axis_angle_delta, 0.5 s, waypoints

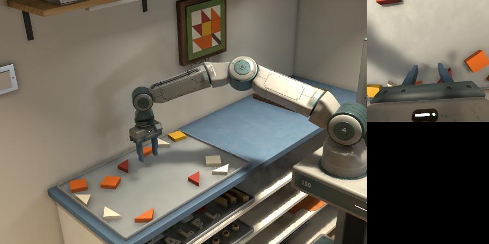R 448 -556 66, -1 1 -100, 100 -5 -1, 52. Base. Camera 1330 623 918, -60 -67 -44, -73 69 -5

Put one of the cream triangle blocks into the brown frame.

base: 14.6 0.0 -0.1
